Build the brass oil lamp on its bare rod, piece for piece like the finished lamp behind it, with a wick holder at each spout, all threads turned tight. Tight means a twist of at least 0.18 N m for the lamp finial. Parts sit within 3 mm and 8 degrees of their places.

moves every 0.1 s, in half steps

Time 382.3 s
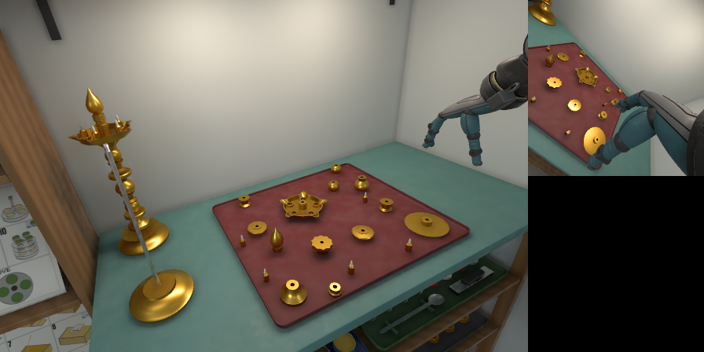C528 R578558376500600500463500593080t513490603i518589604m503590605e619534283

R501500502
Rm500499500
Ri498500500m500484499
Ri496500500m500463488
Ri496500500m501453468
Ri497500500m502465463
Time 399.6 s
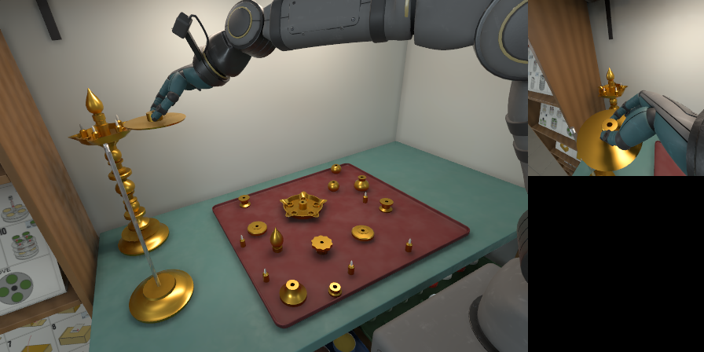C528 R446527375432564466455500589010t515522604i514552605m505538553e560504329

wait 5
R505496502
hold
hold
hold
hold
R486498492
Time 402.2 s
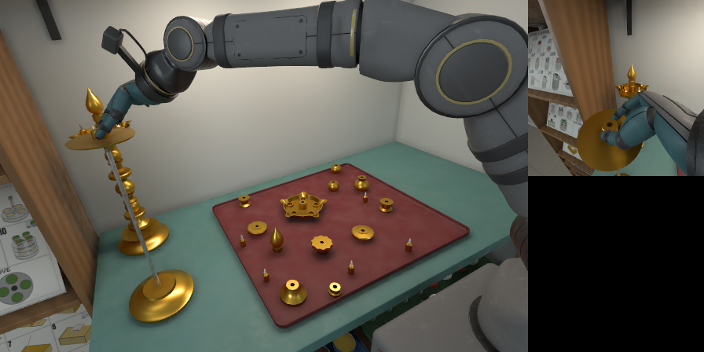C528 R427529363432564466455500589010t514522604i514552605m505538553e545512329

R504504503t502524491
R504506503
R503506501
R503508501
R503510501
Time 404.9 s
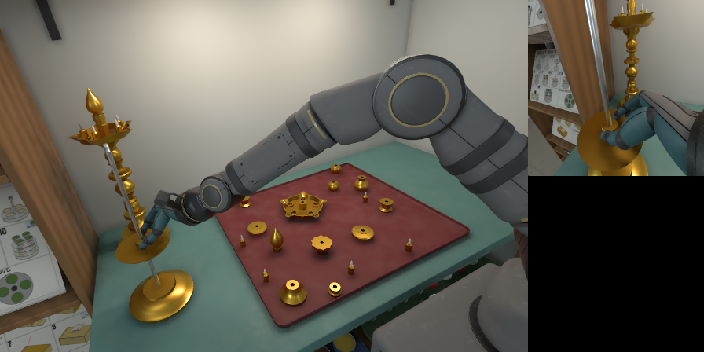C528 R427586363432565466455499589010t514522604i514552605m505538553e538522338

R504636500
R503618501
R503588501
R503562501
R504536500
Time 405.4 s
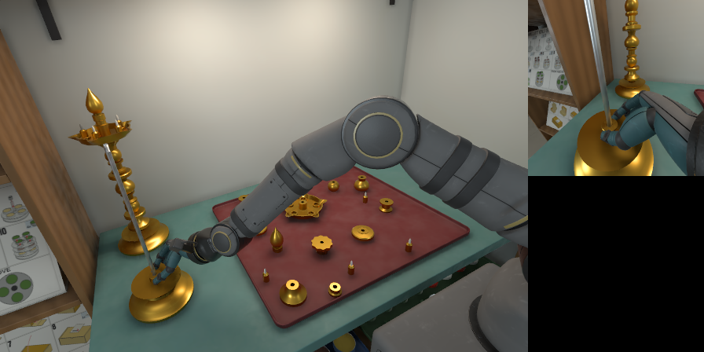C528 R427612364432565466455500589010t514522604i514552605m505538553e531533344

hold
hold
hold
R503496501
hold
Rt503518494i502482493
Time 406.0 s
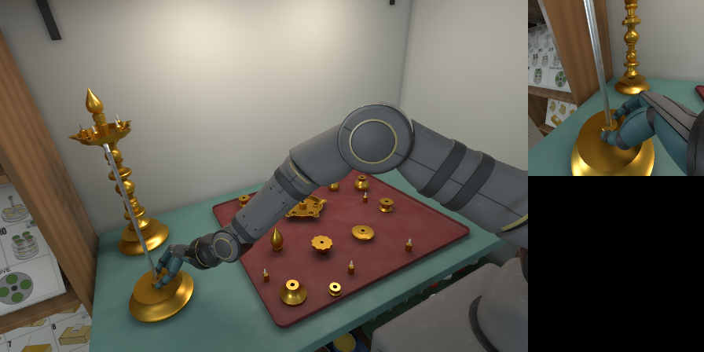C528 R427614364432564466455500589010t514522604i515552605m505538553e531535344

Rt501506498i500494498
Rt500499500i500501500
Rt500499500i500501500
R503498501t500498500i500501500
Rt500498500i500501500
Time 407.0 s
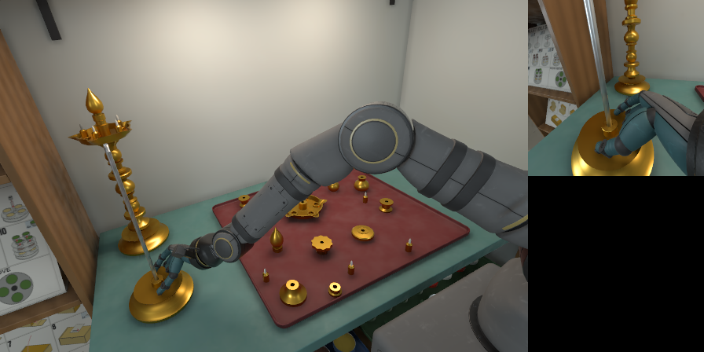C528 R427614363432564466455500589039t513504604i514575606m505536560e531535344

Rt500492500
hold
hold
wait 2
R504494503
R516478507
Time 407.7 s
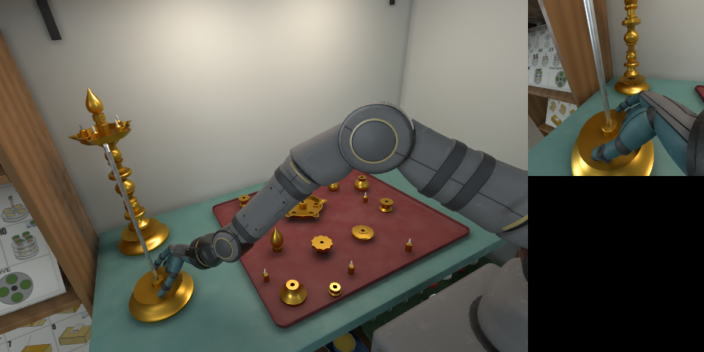C528 R427614364432564466455500589047t513498604i513580605m505536562e531535344

R533460514
R552448515500510500500
R568448511499520503500
R572460502499534503500
R570476494500542504500e514446435
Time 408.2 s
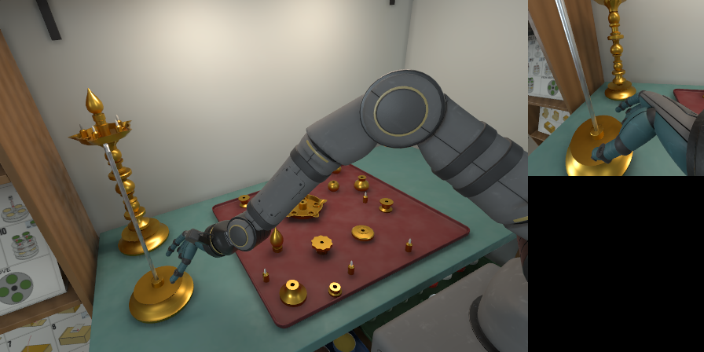C528 R437605365428563473464499593047t513498604i513580605m505536562e536525341

R567490488500548504500
R566498487502552504500
R566504484502554504500
R567508481502554504500
R570510478502554504500
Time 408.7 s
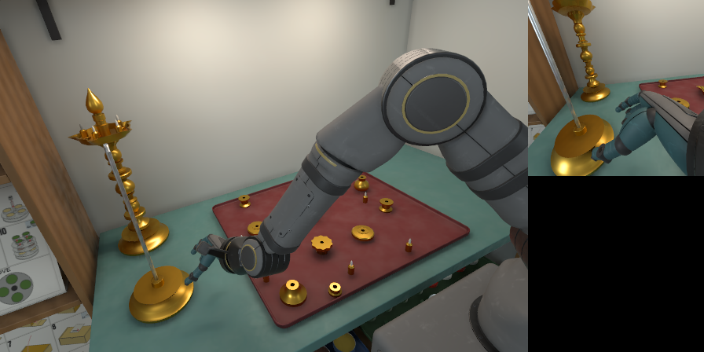C528 R449605363421561499497498600047t513498604i513580605m505536562e537518329

R572512477502552504500
R575512475503552505500
R579514473503552505500
R584516470503554505500
R588516470503554505500
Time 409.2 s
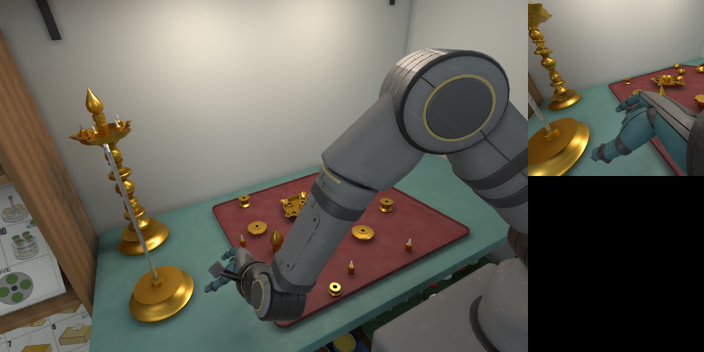C528 R463607358423558527531497595047t513498604i513580605m505536562e536518322

R599514468503554505500
R608512468503552505500
R620506466504550507500
R632500466502550508500
R639494467503546510500
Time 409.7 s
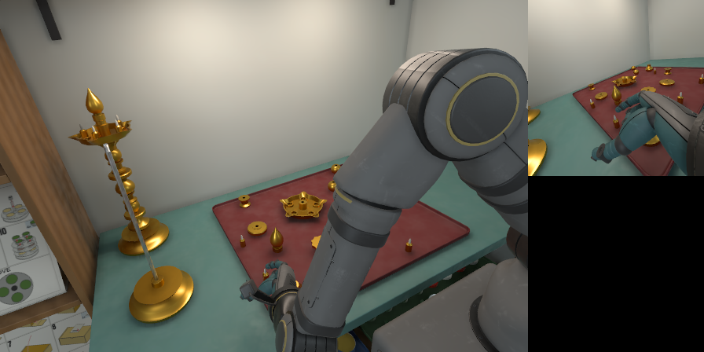C528 R485609352433554551560498580047t513498604i513580605m505536562e536517317

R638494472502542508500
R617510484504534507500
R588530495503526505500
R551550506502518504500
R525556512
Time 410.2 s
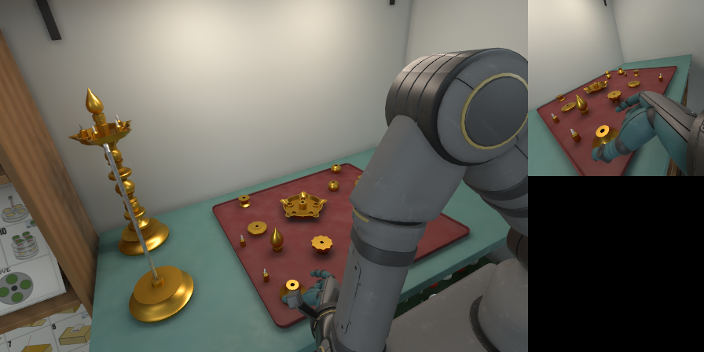C528 R504613350442550564574500567047t513498604i513580605m505536562e536517315

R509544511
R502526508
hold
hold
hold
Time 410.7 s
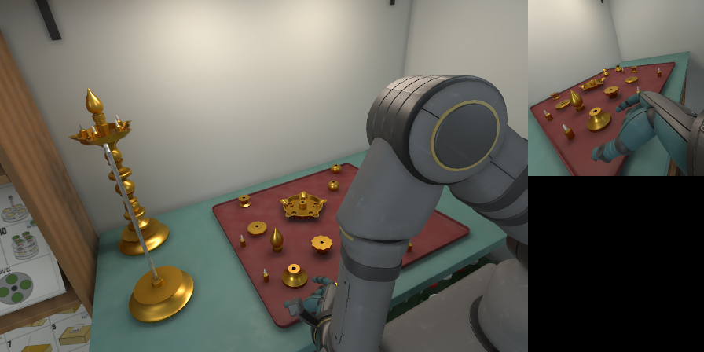C528 R504617351443550565575500566047t513498604i513580605m505536562e532522315

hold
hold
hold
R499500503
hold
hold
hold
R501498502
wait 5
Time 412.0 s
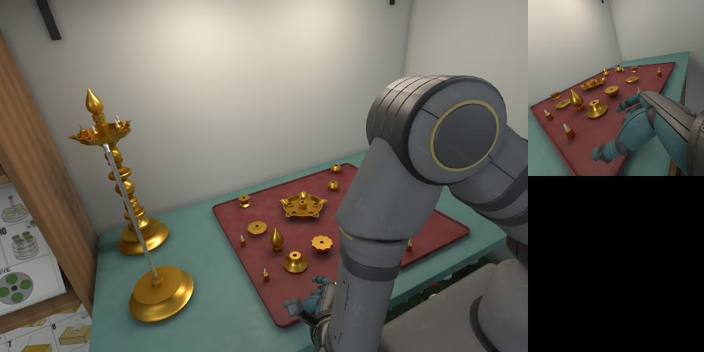C528 R504617351443550565575500566047t513498604i513580605m505536562e532522315

R505498525497506499500
R507498551494512497500
R510498584490520494500
R511496603488524491500
R512496601489522492500
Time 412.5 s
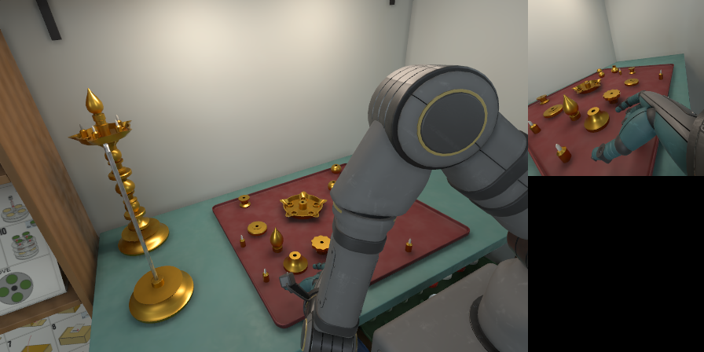C528 R505617361450554568580500560047t513498604i513580605m505536562e533521320

R511496586
R509498557496508497500
hold
hold
hold
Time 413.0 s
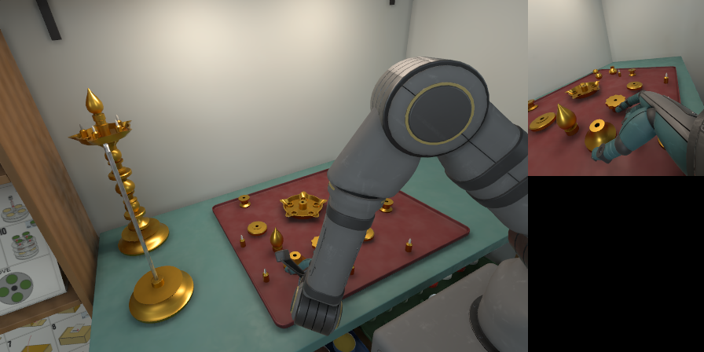C528 R507617372456557569584500554047t513498604i513580605m505536562e535520325

hold
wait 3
R495512512
R487524521
R482534530
R482536530
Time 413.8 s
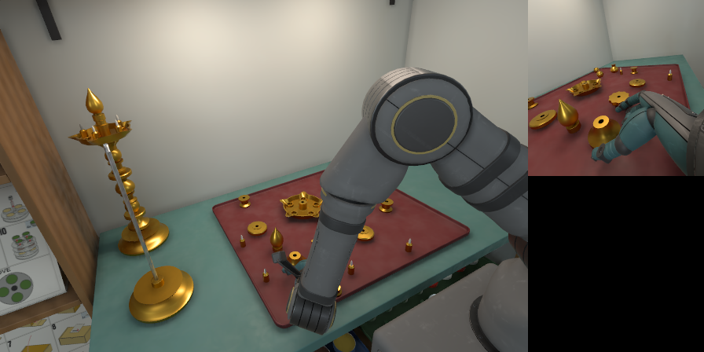C528 R505620375456557569584500554047t513498604i513580605m505536562e533522326

R487530523
R493524513
R498514505
hold
R501504502t498500500i499500500
hold
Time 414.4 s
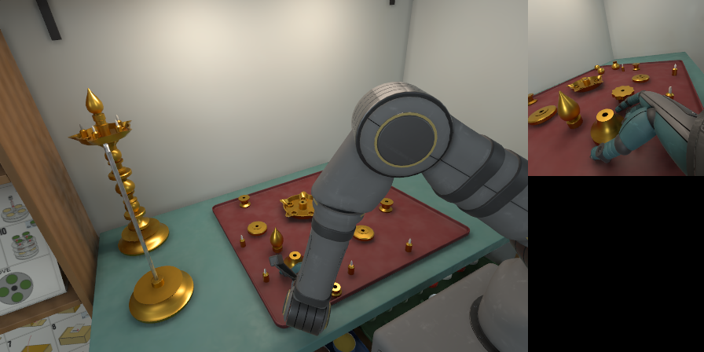C528 R504624377456557569584500554047t515498604i514580605m505536562e530526328

Rt497500500m500500501
hold
Rt497503500i498497500
Rt498505500i499495500
hold
Rt498505500i499494500
Rt498505500i499494500
Rt498505500i499494500
Rt498505500i499494500
Rt498500500i499493500
hold
Ri499494500
Ri499494500
hold
Ri498495500
Ri498495500
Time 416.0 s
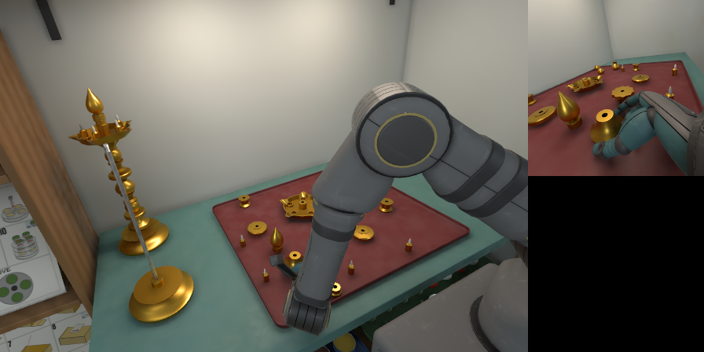C528 R504624377456557570584499554038t515502604i514570605m505536563e530526328

hold
R498504501
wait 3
Rt498505500i499496500
Rt499512500i500489499m500500498
Rt499518499i500483498m500500497
R498502501t499518499i500483498
R500490500i500482497m500500497
R500474500t498517499m500500497
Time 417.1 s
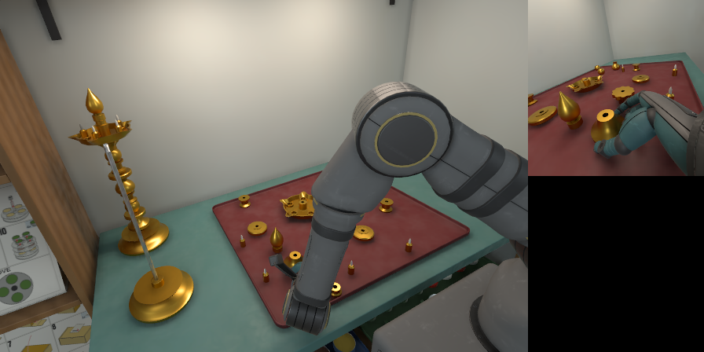C528 R504624377456557569584500554034t515506604i514569605m505536559e530526328

R498452501t499517499
R495432503498498501500t502517499m500500497
R479412507498496501500
R461400512500494500500
R435394520500490500500m500500498
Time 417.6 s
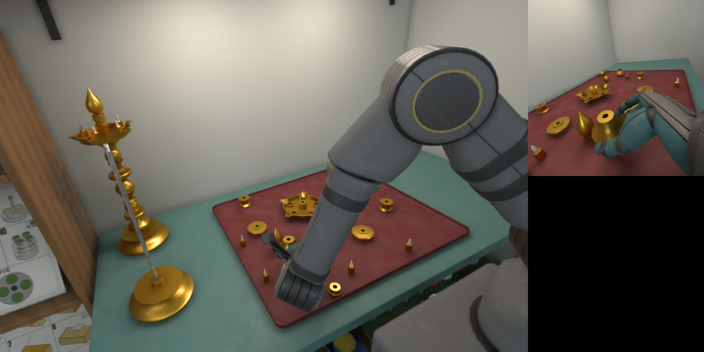C528 R500609378454558568583500556034t513505605i512569605m505536555e537517327

R416392526500486500500
R402390529500482500500
R397388532500480500500m500501499
R396386530501478502500
R396384527501476502500
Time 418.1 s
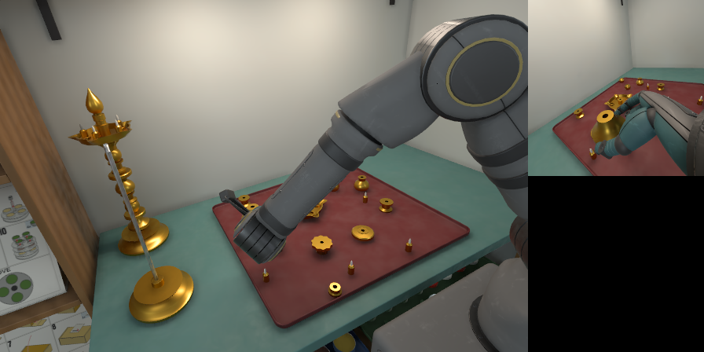C528 R481589383447558562576500565035t513505605i512569605m505537553e544512326

R399382519501474502500
R403378510501470502500
R409376497501466502500
R414372486501460502500
R423370472501456502500
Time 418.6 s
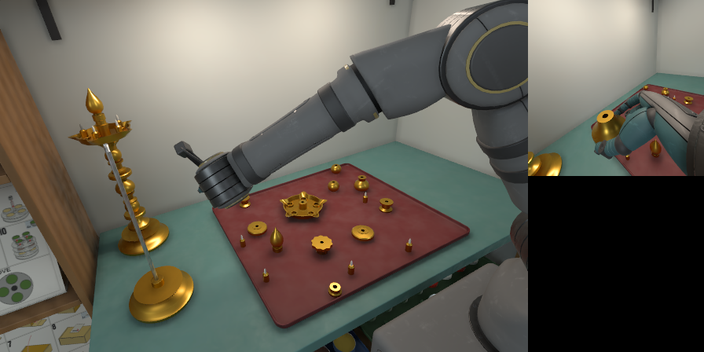C528 R462566383435558549560501580035t513505605i512569605m505537553e548510326

R429372462501452502500
R441376455500450500500
R448384451500446500500
R455392452501446502500
R459400454501446502500
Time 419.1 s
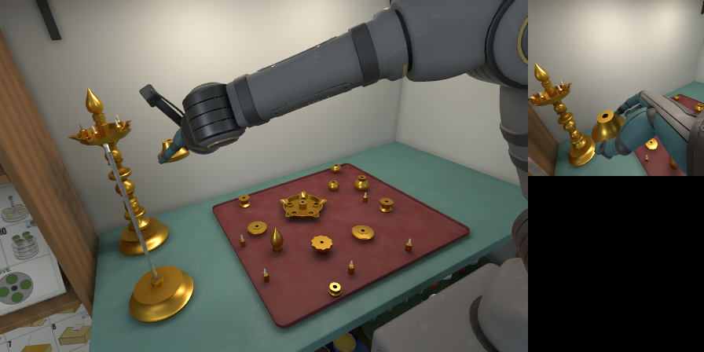C528 R449544374422558525530501595035t513505605i512568605m505537553e555505325

R461408458501446502500
R458416461500446500500
R448430467501448502500
R434448472501450502500
R422470479499460503500e455524522
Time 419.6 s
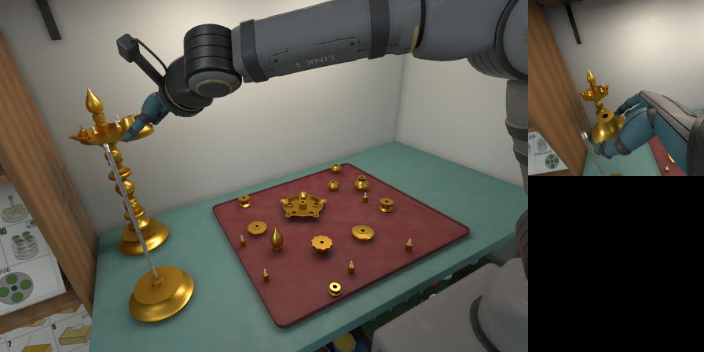C528 R439530365419558497497500600035t513505605i512568605m505537553e558504326

R420486483498472501500e442532523
R431502488
R447512490
R470514496
R487508501501500502500
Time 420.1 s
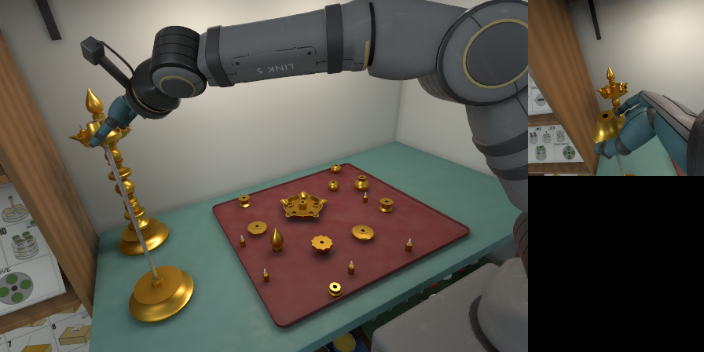C528 R427531363419558489487501599035t513505605i512568605m505537553e548510329

hold
hold
hold
hold
R504500503
R504504503
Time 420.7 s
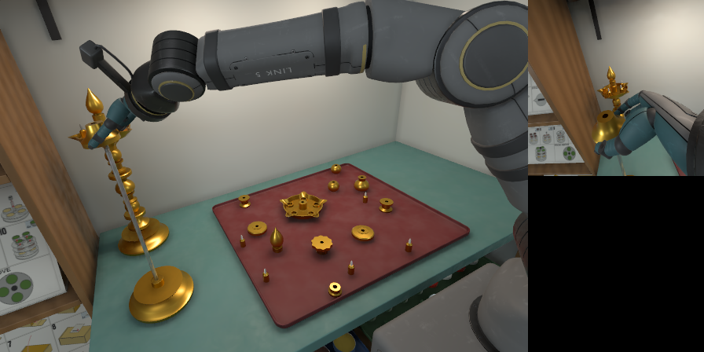C528 R427531363419558490487500599035t513505605i512568605m505537553e547510329

R504506503
R504506503
R504506503
R504508503
R503510501
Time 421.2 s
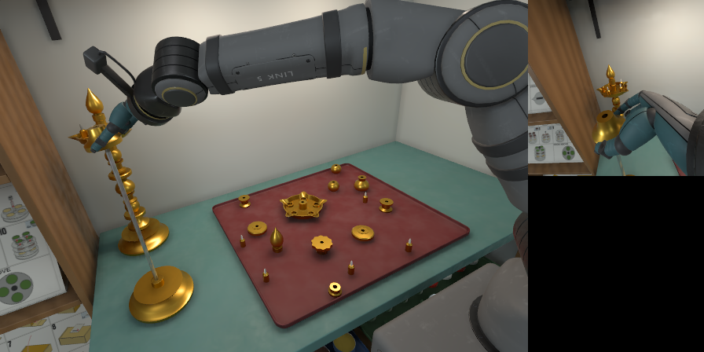C528 R427533363419558490488500599035t513505605i512568605m505537553e548510329

R503512501
R503512501
R501514502
R501514502
R501514502
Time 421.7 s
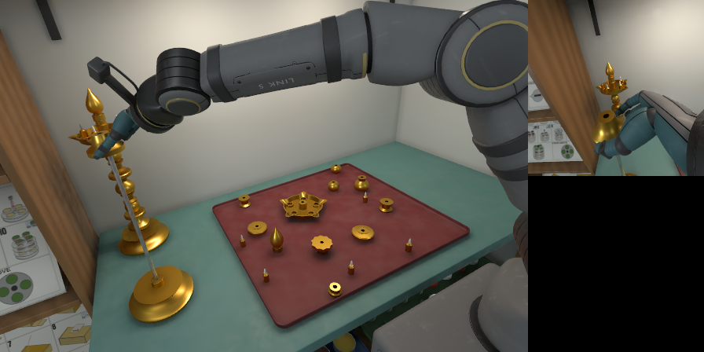C528 R427536363419558490488500599035t513505605i512568605m505537553e548510329

hold
R501498502
hold
hold
hold
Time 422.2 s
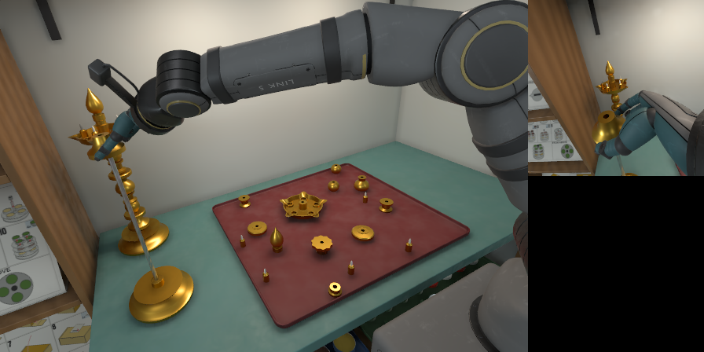C528 R427536363419558490488500599035t512505605i512568605m505537553e547510329

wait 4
R500498500
hold
R502498499t504518499
R504500500
R504500503
hold
R500500504
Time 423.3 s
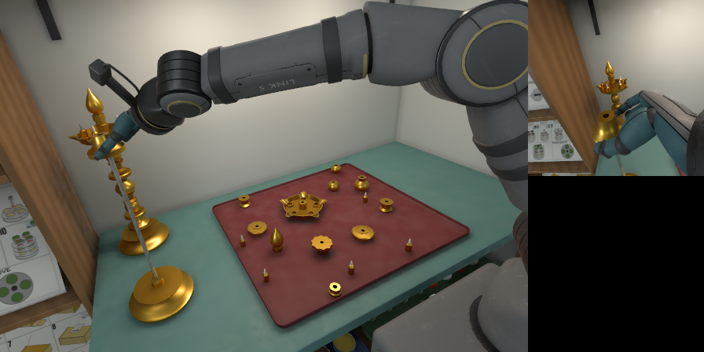C528 R427536363419558490488500599035t514505605i512568605m505537553e548510329

R499500503
R498500501
R500502500
R500504500
hold
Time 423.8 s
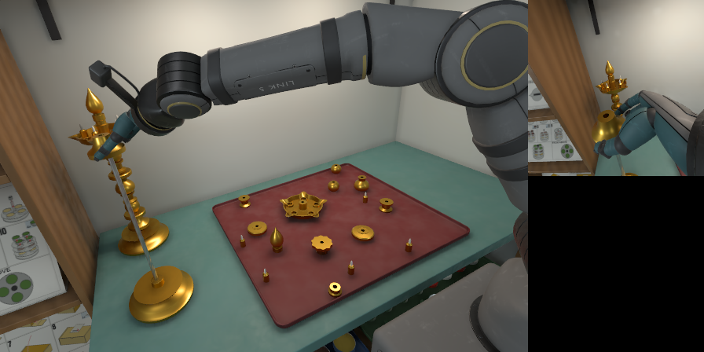C528 R427537363419558490488500599035t514505605i512568605m505537553e547510329

hold
Rt501518499
R501500502
hold
hold
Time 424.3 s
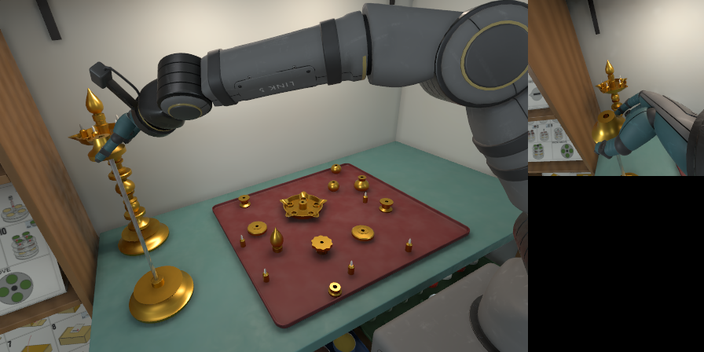C528 R427537363419558490488500599035t513505605i512568605m505537553e547510329

R501528502
R501560502
R501598502
R500622500
R500638500
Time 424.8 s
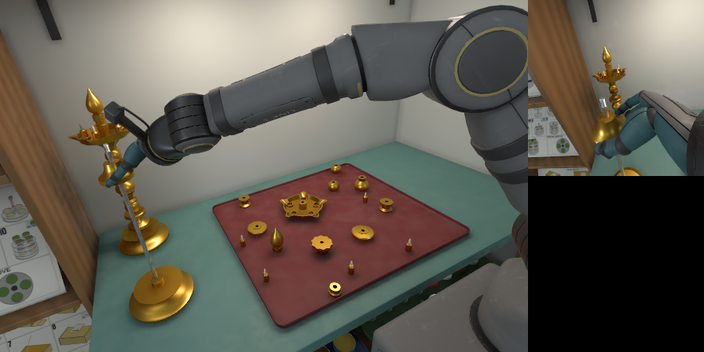C528 R427548364419557490488500599035t513505605i512568605m505537553e546511328

R502646499
R502648499
R502650499
R503648501
R503648501
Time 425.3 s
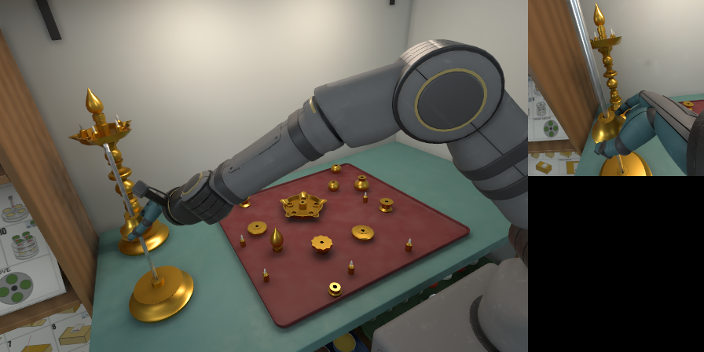C528 R427580363419558490488500599035t513505605i512568605m505537553e538517326

R503646501
R502644499
R502628499
R502610499
R500582500
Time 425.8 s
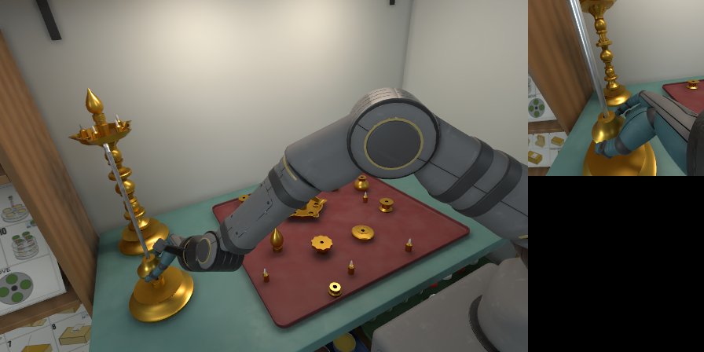C528 R427605363419558490488500599035t513505605i512568605m505537553e529528330

R500558500
R501532502
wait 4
R500500500t501509500i501491500
Rt499500500i499500500
Rt500499500i500501500
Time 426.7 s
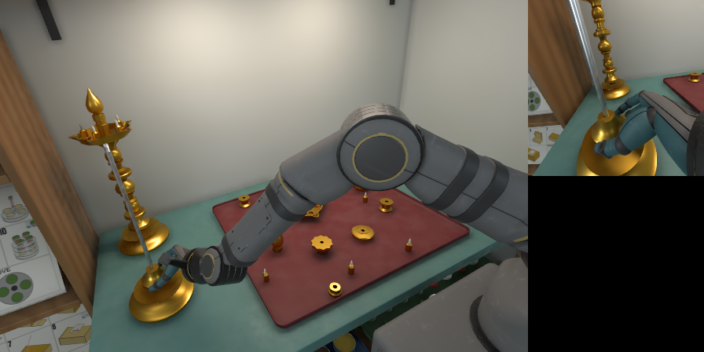C528 R427611363419558490488500599036t513505605i512570605m505537553e527533332

Rt500498500i500501500
Rt500498500i500501500
Rt500497500i500502500
Rt500492500i500511500m500499503
Rt500494500m500499506
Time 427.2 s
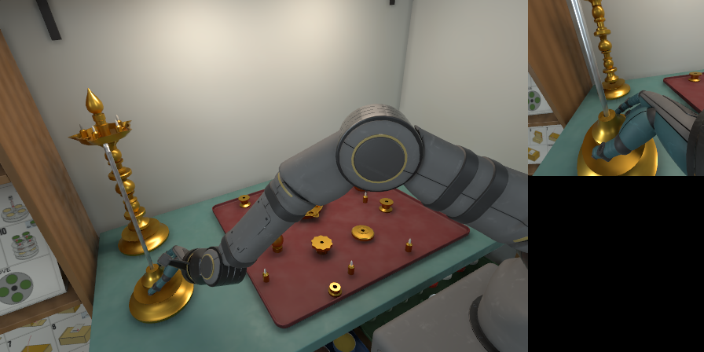C528 R427611363419558490488500599047t513498605i512578606m505537555e526533332

Rt500498500i501507500m500499506
Ri501501500m500500505
Rm500500504
Ri500499500
R511488503
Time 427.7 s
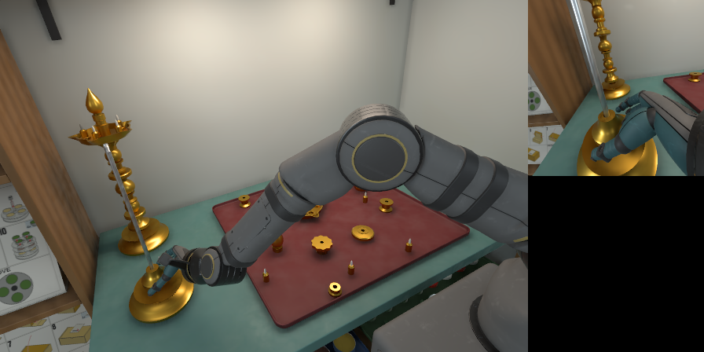C528 R427611363419558490488500599048t513498605i513581605m505536562e526533332

R529472507m500501501
R553456517
R576448534499500498500
R593458556
R602480581500500496500
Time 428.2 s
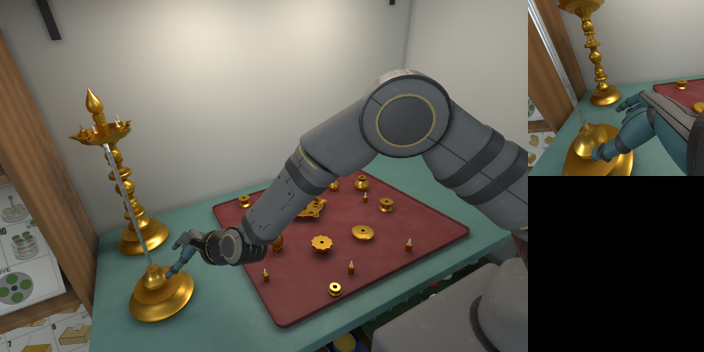C528 R439604369419558490488500599048t513498605i513581605m505537563e533524334

R605500600502500495500
R604514610501500493500
R603518612
R606520613499500494500
R607518612500500496500
